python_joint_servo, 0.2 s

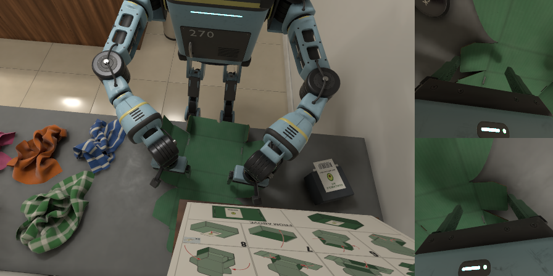R joints 98 15 -93 61 -93 78 -129, 591 -99 40, -1 5 -100, -8 -100 -5, 102. L joints 100 21 -96 59 90 -77 34, 610 163 44, -1 -5 -100, -8 -100 5, 102. Torso joints 467. Base. Camera 858 29 896, -44 -2 -90, -10 99 3
right.servo_j([1.714, 0.263, -1.628, 1.064, -1.631, 1.362, -2.252])
right.gripper.move(0.102)
left.servo_j([1.749, 0.359, -1.678, 1.033, 1.579, -1.336, 0.597])
left.gripper.move(0.102)
torso.move(0.467)
base.move(0.000, 0.000, 0.000)

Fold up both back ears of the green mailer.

right.servo_j([1.729, 0.241, -1.612, 1.060, -1.613, 1.367, -2.241])
right.gripper.move(0.100)
left.servo_j([1.765, 0.350, -1.670, 1.041, 1.605, -1.342, 0.602])
left.gripper.move(0.100)
